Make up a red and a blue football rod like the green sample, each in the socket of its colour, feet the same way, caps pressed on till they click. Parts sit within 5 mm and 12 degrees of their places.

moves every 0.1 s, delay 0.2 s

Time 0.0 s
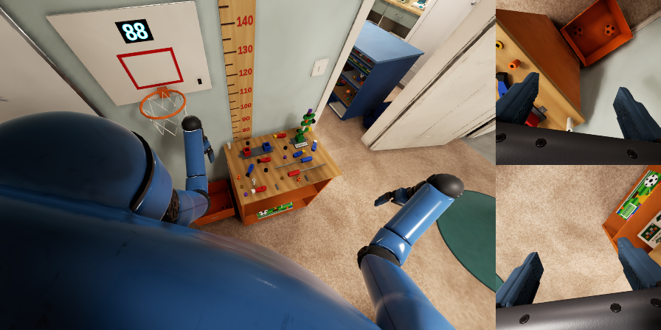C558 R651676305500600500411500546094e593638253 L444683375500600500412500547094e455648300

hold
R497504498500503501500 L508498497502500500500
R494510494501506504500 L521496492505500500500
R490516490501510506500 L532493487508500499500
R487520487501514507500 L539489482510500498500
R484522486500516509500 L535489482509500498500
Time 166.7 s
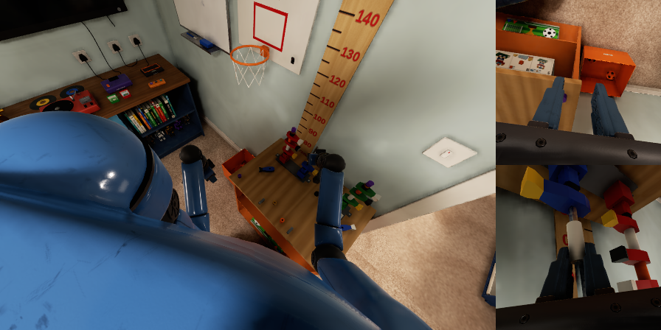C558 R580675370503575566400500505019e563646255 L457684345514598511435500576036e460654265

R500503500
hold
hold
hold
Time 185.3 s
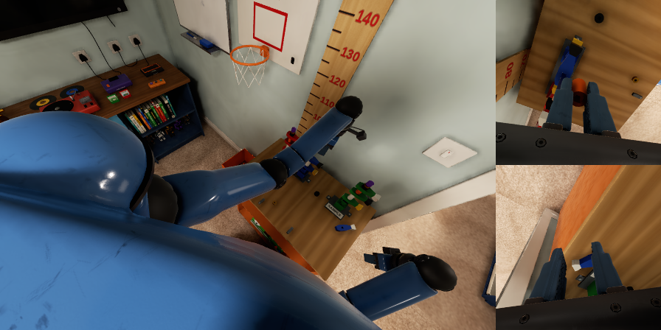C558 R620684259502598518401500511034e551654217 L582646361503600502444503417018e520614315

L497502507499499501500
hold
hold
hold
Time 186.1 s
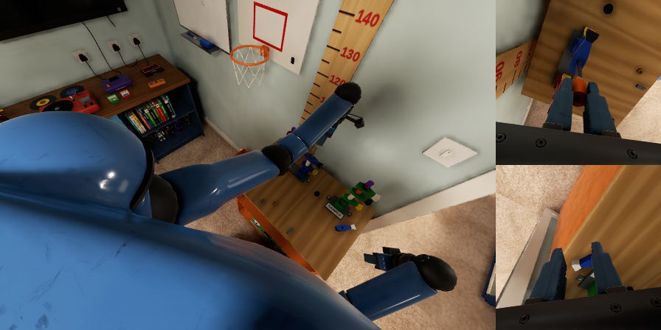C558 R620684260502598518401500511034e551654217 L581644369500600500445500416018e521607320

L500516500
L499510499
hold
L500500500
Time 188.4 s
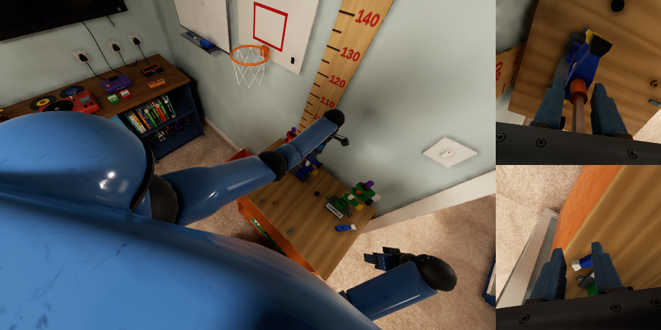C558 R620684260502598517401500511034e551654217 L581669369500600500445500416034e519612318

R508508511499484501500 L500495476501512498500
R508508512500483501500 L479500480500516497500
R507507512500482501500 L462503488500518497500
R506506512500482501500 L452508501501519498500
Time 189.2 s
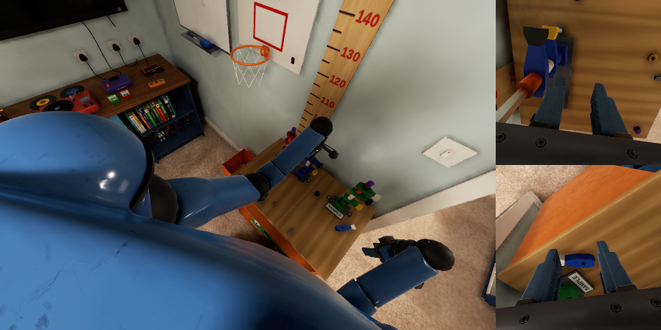C558 R626690269491599514407497464046e564654223 L567669360506600501419505442034e506631309

R506505512501482501500 L448511513501517499500
R505504512501482502500 L447511510502517500500
R505504513501483502500 L447510508502518500500
R505504513501483502500 L447510505502518500500
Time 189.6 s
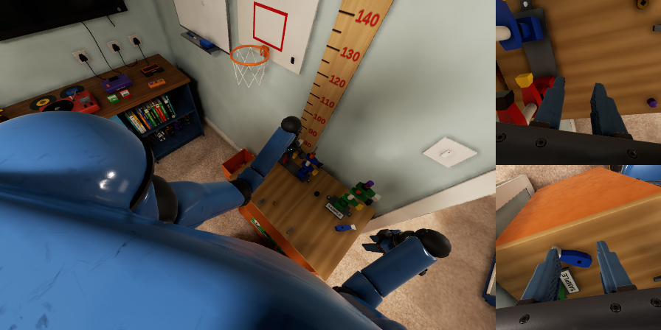C558 R628693275485598511420495440046e570652228 L544674366508600501407508465034e491640307

R505504512502483502500 L447509503503518499500
R504504512502482502500 L447509500503518500500
R503503513502482502500 L447508498503519500500
R503503513502483502500 L448507495503519500500
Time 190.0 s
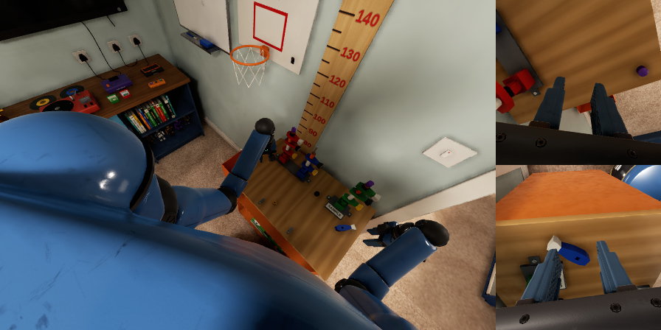C558 R631695280479597508439494421046e576650232 L520679368510599502401510492034e478646301

R503503512502483502500 L449506492504518500500
R503502512502483502500 L451506489504518500500
R503502512503483503500 L453505486504519501500
R502503512503483503500 L455504484504519501500
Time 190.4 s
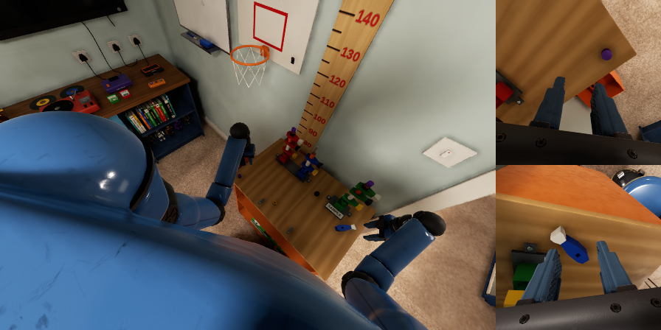C558 R632697286474596505463495407046e582648237 L497682366512599504403511521034e467651292

R501503512503483503500 L457503482504518501500
R501503511503484503500 L459502479504518502500
R500504509502486503500 L461502478504519502500
R499505507502490502500 L465501477504518502500
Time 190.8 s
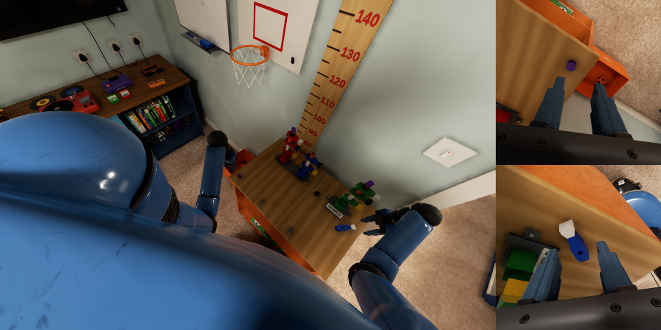C558 R633698292469595501489497401046e587645243 L477684359513599507413508548034e461653281

R499506504501494501500 L469500477504516502500
R499504501500497501500 L476499481504513502500
R500501500 L484499486503510501500
L492500492501506501500
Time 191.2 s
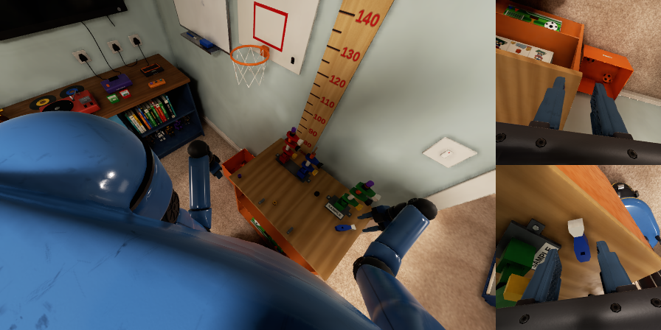C558 R633701295465594498505500400046e590642246 L462684349514599510428503570034e460654269

hold
hold
hold
R498510501500500504500
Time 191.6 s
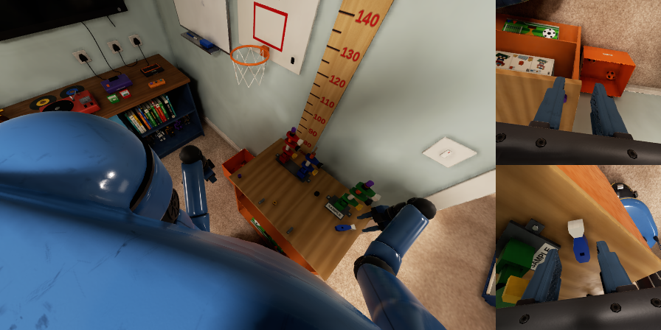C558 R633701295465594497506500400046e591642247 L457684345513598511436500577034e460654265

R497521501500499509500
R496527500500500510500
R496529500500500509500
R496524499500500506500
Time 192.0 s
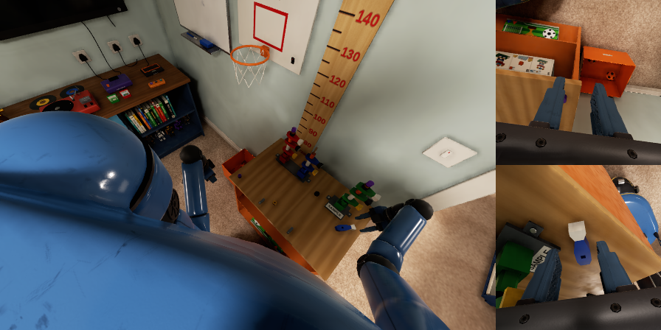C558 R632706295459591497507500400046e594640249 L457684345513598511436500576034e461654265

R497517499
R498509499
R499502499500500500500
hold
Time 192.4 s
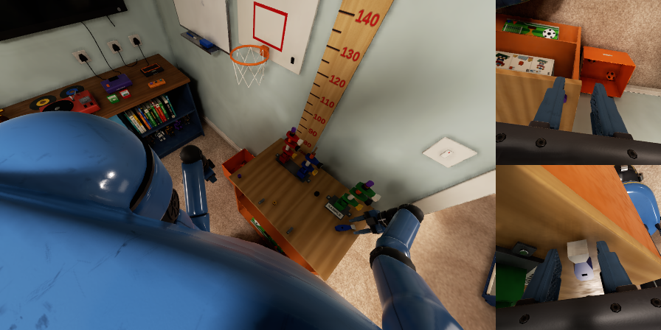C558 R630716295450587497507500400046e600635252 L457684345513598511436500576034e460654265

R500500500500500500460
R500500500500500500460
R500500500500500500460
R500499500500500500460
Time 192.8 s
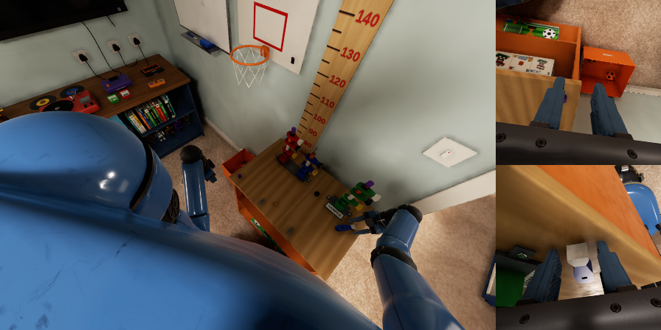C558 R630717295450587497507500400046e601634252 L457684345513598511436500576034e460654265

R500499500500500500473
hold
hold
hold
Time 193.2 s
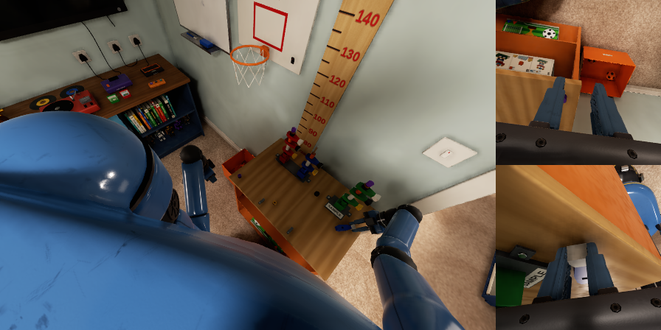C558 R630717295450587497507500400023e601634253 L457684345513598511436500576034e460654265

R500487500
R499474501500501499500
R496472503502506497500
R492475505504512495500
R488475503505515493500
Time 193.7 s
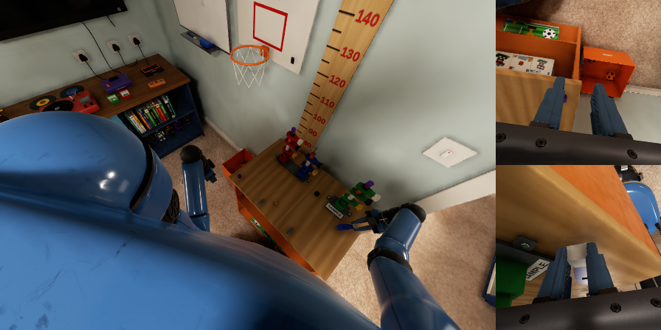C558 R630711295451587497506500400023e597637250 L457684345513599511436500576034e460654265

R484474502505516493500
R480471499506516494500
R477467496507515495500
R473463495508515496500
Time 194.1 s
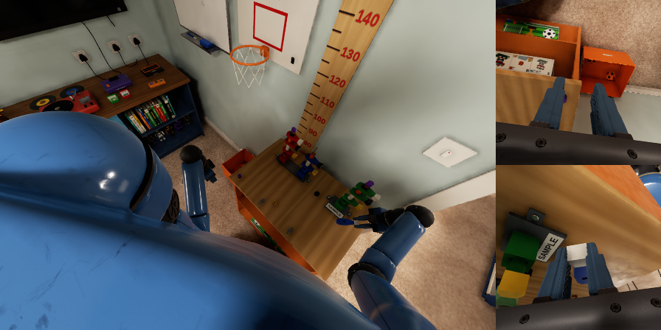C558 R625700296461591513486508401023e584646241 L457684345513598511436500576034e460654265

R471460494508515496500
R470457495508514497500
R470456498508514499500
R472456505507514502500
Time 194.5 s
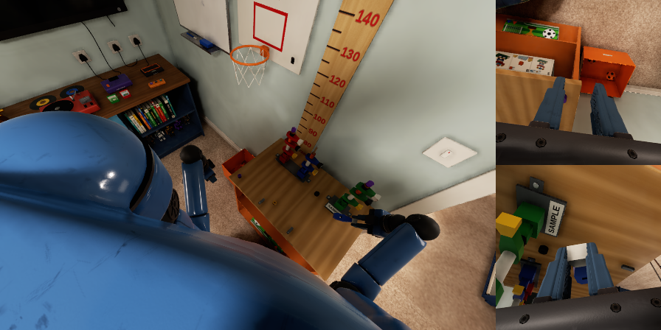C558 R614684294474592531465520409023e569652229 L457684345513598511436500576034e460654265

R475456514506513503500
R481461526505511505500
R488468538503509507500
R494476546501507508500
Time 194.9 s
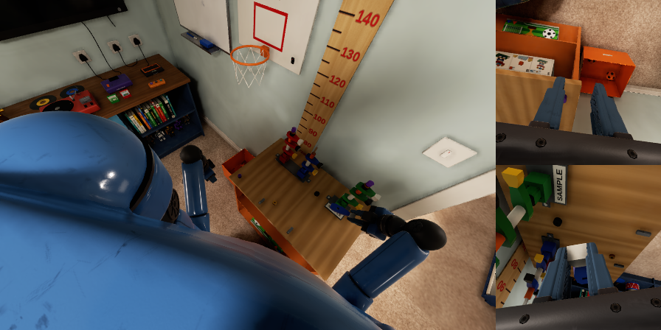C558 R602665296481588545447529421023e562654224 L457684345513598511436500576034e461654265

R498482550499505507500
R499483550498504506500
R497482549497503506500
R494482548497503506500
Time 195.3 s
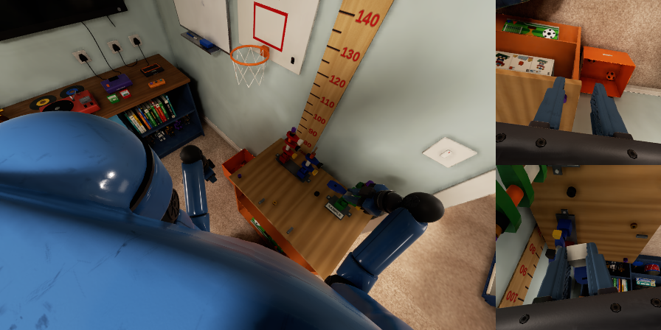C558 R598654315478585548435524428023e570651237 L457684345513598511436500576034e460654265

R491481548497503506500
R488480547497503505500
R487481546496503505500
R488489543495503505500
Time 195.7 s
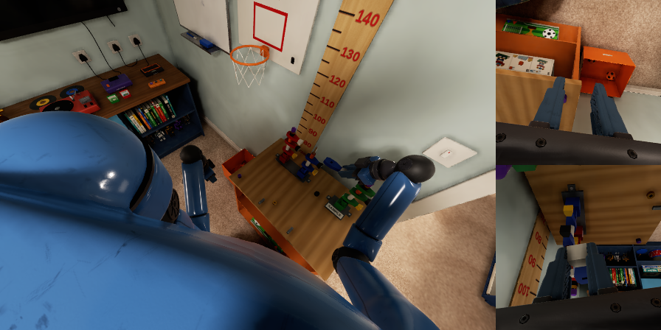C558 R596646337472585544430514430023e578643256 L457684345513598511436500576034e460654265

R489498538494503505500
R493508525496502503500
R497513512498501501500
R500510503
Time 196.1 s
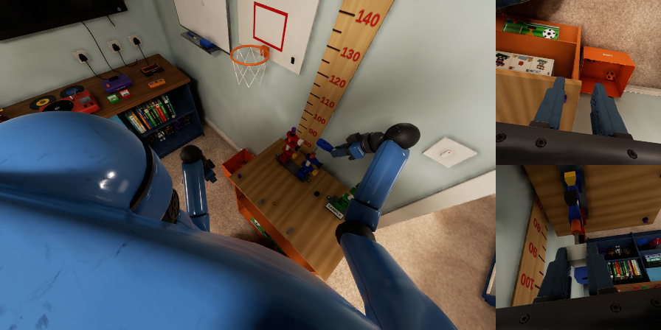C558 R590641356467586539427502432023e580633272 L457684345513598511436500576034e461654265

hold
hold
R500500499
hold
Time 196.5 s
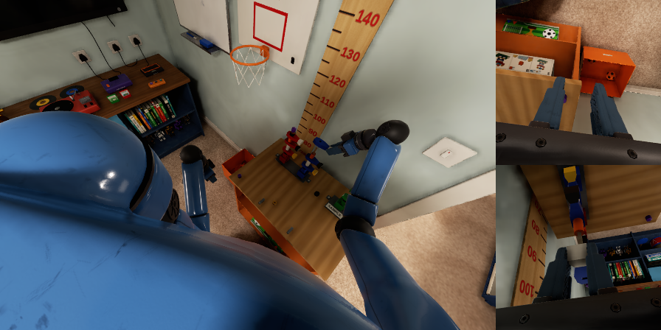C558 R589645359466587537426500433023e580632273 L457684345513598511436500576034e460654265

hold
R500504500
R500509500
R500513499
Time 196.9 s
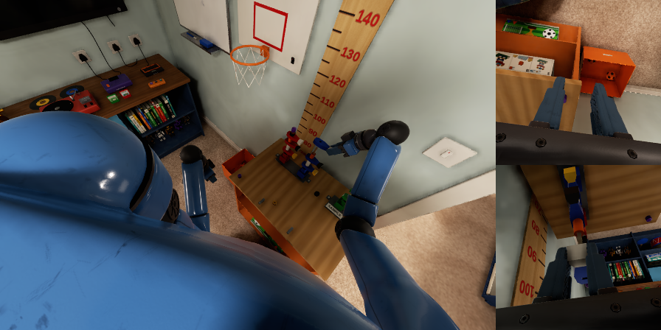C558 R589645359467587537426500433023e580632273 L457684345513598511436500576034e460654265

R500515499
R500510500
hold
hold
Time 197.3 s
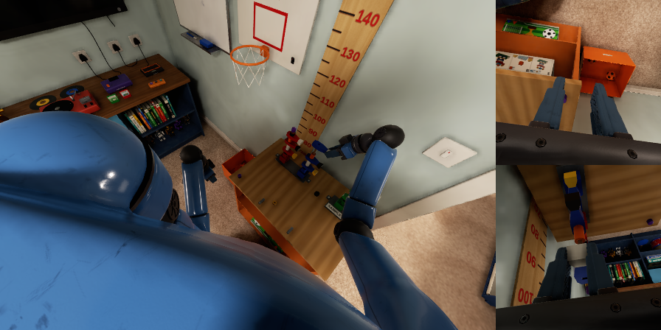C558 R589651359466587537426500433023e579633271 L457684345513598511436500576034e460654265

hold
R500510500
R500521500
R500523499
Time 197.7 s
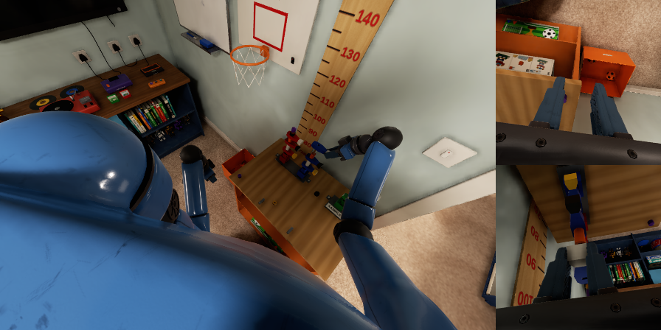C558 R589652359467587537426500433023e579634271 L457684345513598511436500576034e460654265

R500519499500501500515
R500512500
R499506500
R500503500
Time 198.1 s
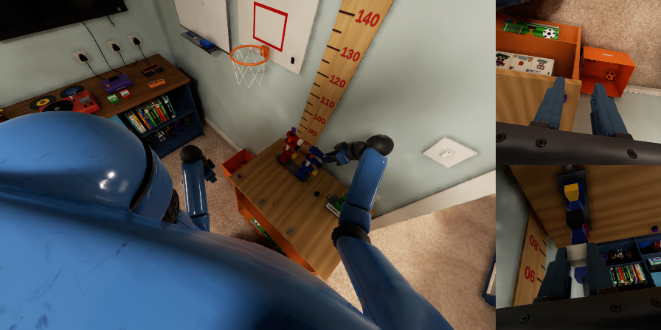C558 R589661359467587537425500433024e578636268 L457684345513598511436500576034e460654265

hold
hold
hold
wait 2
R502509495498503499500
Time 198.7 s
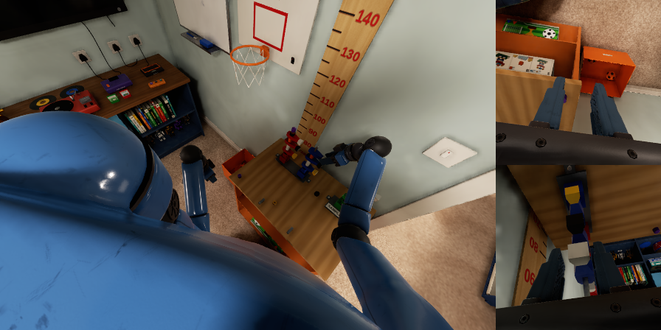C558 R589662359467587537425500433038e578636268 L457684345513598511436500576034e460654265

R504521491495507498500
R505529487494510498500
R507533484493511497510
R508535480493512496500
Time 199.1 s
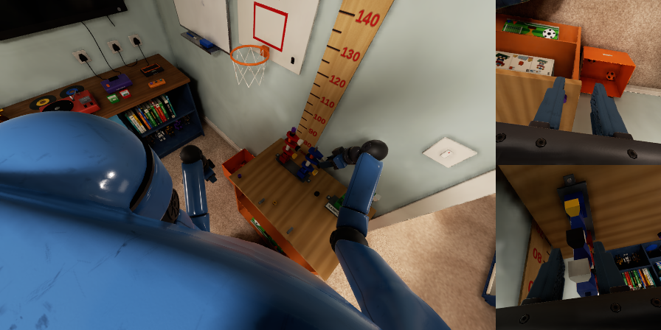C558 R591668357471589535421498439038e577638266 L457684345513598511436500576034e460654265

R507536479493512496500
R507536477493512495500
R507535476493511495500
R506533478494509495500
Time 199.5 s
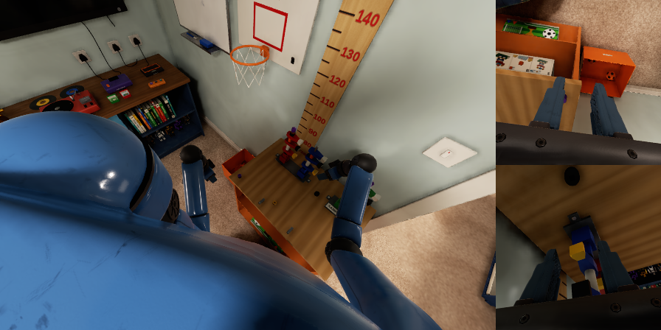C558 R594684348482594530411497454048e573642259 L457684345513598511436500576034e460654265

R505532482495508496500
R502527489497505498500
R501520496
R500511499
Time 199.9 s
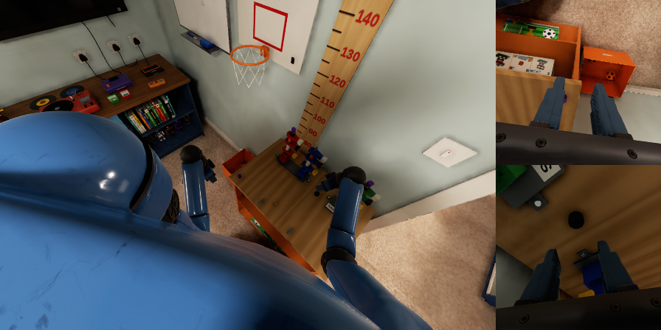C558 R596699339492597524406500467048e570646252 L457684345513598511436500576034e460654265

hold
hold
hold
R500510502
R500522504
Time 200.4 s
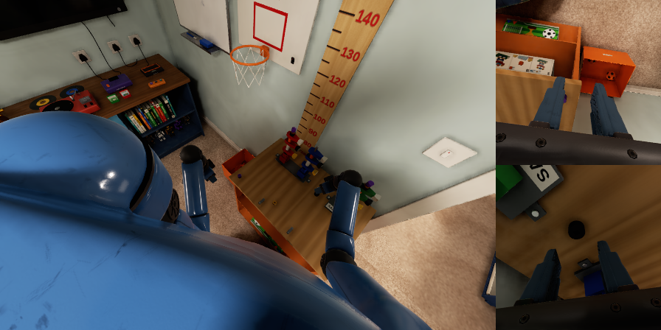C558 R596703338492597523406500467048e569647251 L457684345513598511436500576034e460654265

R499527503500499500500
R499526502
R499520501
R500514500
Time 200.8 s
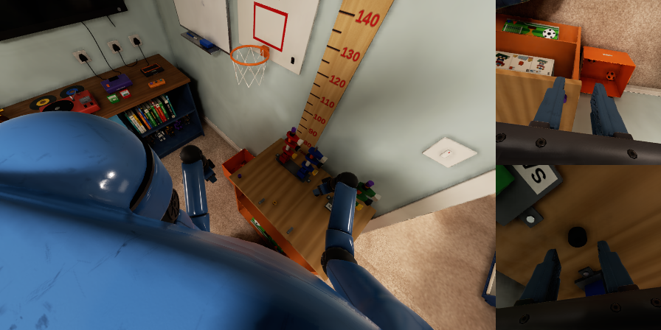C558 R596711340492597523406500467048e570646253 L457684345513598511436500576034e460654265

R500507499
hold
hold
R500500500500500500460
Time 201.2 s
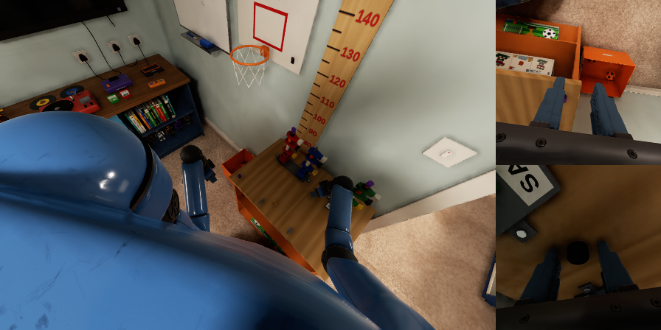C558 R596718340492597523406500466048e570646254 L457684345513598511436500576034e460654265

R500500500499500500460
R500499500500500500460
hold
R500500500500500500460
R500500500500500500472
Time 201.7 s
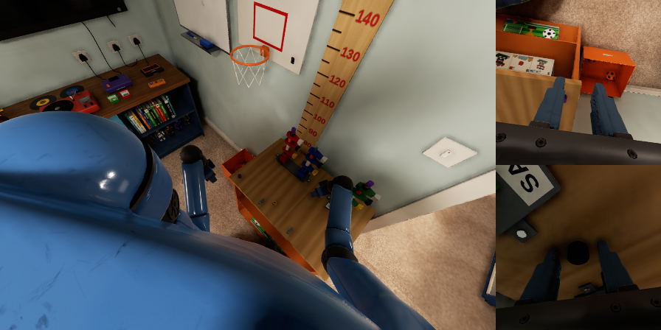C558 R596718340492597523406500466042e570645254 L457684345513598511436500576034e460654265

hold
hold
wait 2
R500486500
R500472501
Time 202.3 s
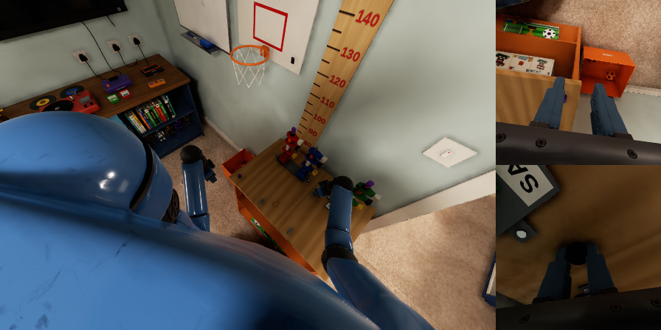C558 R596718340492597523406500466023e570646254 L457684345513598511436500576034e460654265

R502459504
R503452508500499500500
R503448509500498501500
R503447508500498501500
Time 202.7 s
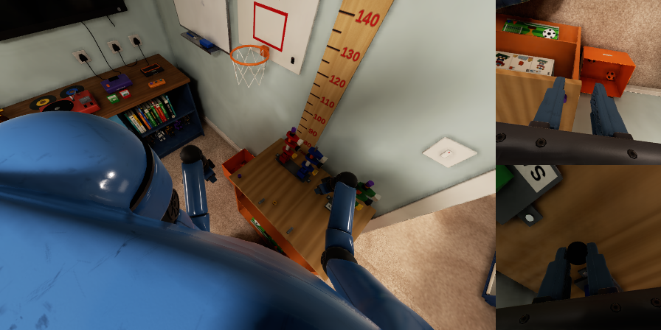C558 R596707341492597523406500466023e570646253 L457684345513598511436500576034e460654265

R503447506500498500500
R501447505500498500500
R497448506499497500500
R494449510499497500500
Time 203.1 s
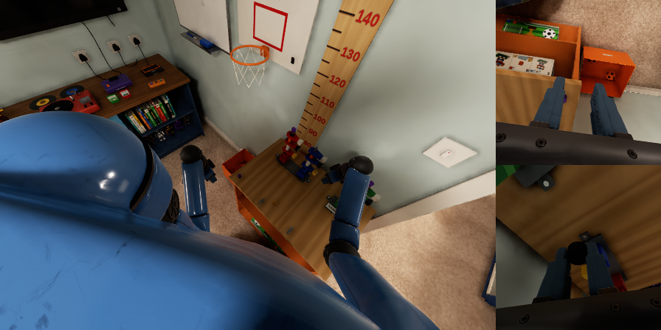C558 R598683344491597524407500464023e572643258 L457684345513598511436500576034e460654265

R490452518500497500500
R486456525500497500500
R482462530499497500500
R478468534500497500500
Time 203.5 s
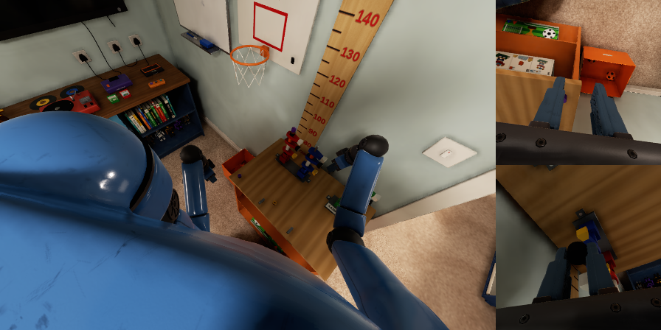C558 R595661349490597523408500460023e574637268 L457684345513598511436500576034e460654265

R476473534
R476479530500498500500
R481491522
R488501514501499500500
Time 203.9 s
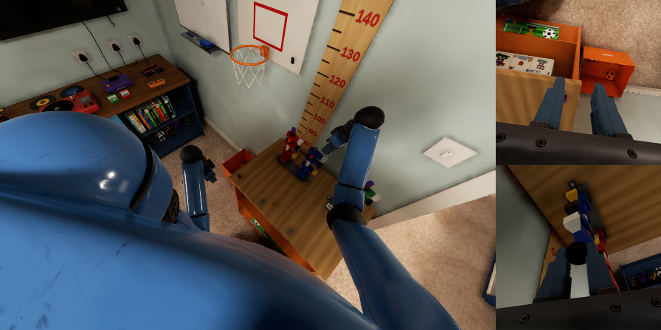C558 R586646363489597522410500456023e573626282 L457684345513598511436500576034e460654265

R494503506
hold
hold
hold
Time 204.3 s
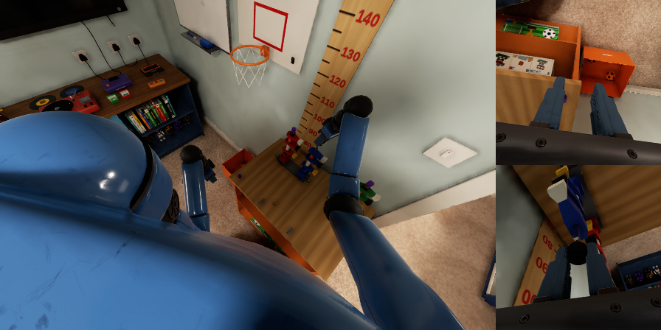C558 R580645370489597522411500455023e571622286 L457684345513598511436500576034e461654265

R501507500
R501513500
R500516499
R500516499
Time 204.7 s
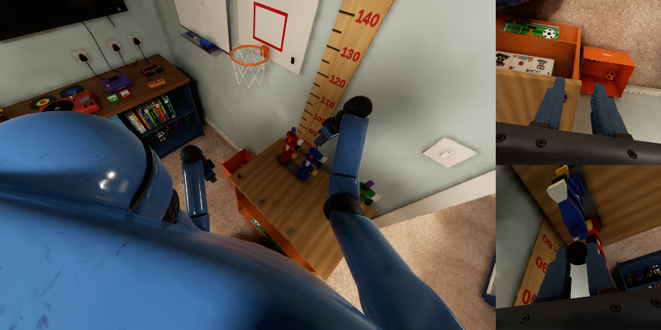C558 R580646370489597522411500455023e571622286 L457684345513598511436500576034e461654265

R500510500
R500503500
hold
hold
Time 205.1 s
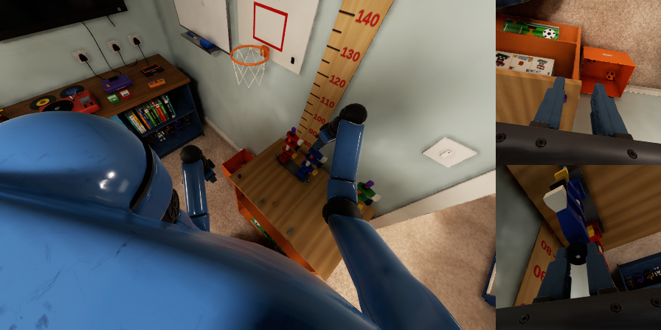C558 R580652370489597522411500455023e570624284 L457684345513598511436500576034e460654265

R500508500
R500516500500500500517
R500514500
R500508500
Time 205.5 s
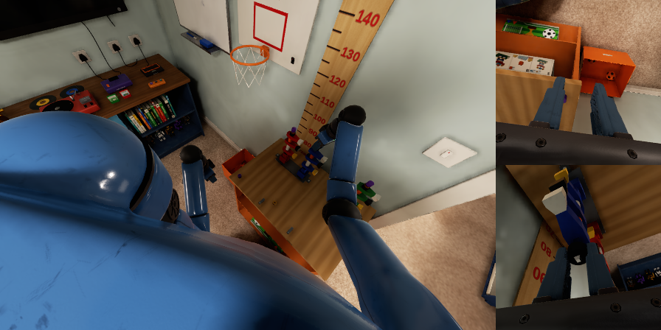C558 R580655370489597522411500455023e570625284 L457684345513598511436500576034e461654265

hold
hold
hold
hold
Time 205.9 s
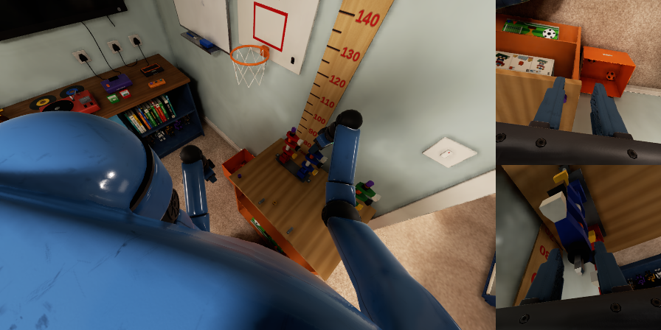C558 R580658370489597522411500455040e570626283 L457684345513598511436500576034e460654265

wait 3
R506496488
R509492477
R497494471500502500500
R480498470501504500504
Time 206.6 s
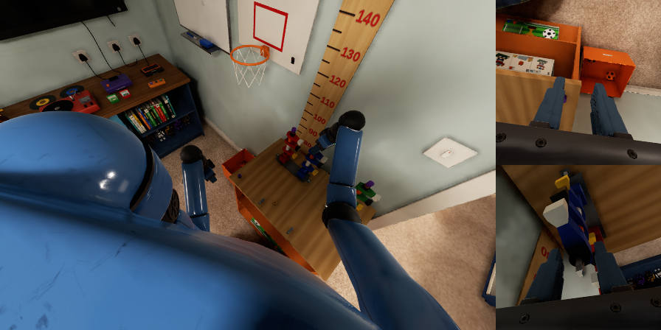C558 R582657366489597522411500455040e570627281 L457684345513598511436500576034e461654264

R467510475501505500500
R460522482501505501500
R460530484501504501500
R464534483501504501500
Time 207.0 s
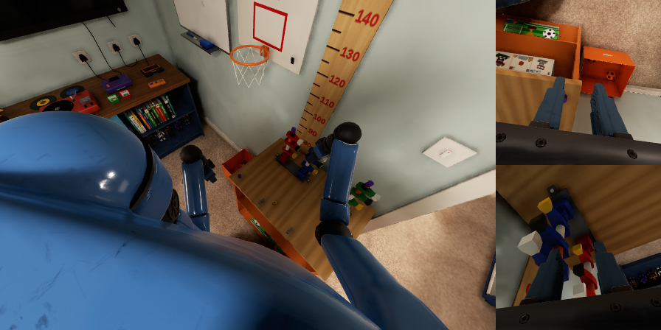C558 R572659355490597524408501460040e566636272 L457684345513598511436500576034e460654265

R466535480502504501500
R468535478502504501500
R470535476501503501500
R471535474501503501500
